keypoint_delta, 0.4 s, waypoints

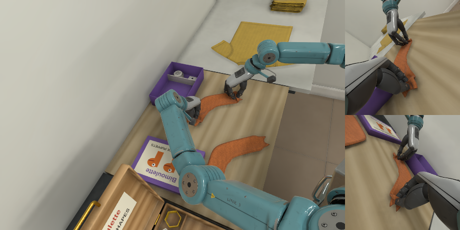R 146 749 654, 0 100 0, -100 0 0, 1, tips 15 36 125, 21 52 126, 4 54 125. L -30 748 561, 0 100 0, -55 0 -84, 0, tips 15 -37 125, 21 -53 126, 5 -51 126. Base. Camera 1544, -12 78 61, 99 16 0

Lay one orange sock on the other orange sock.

R500467493495500500504500501t500510499i501495499m500494500 L501468492503500506499500499t500489498i500508498m500506499 B500500500
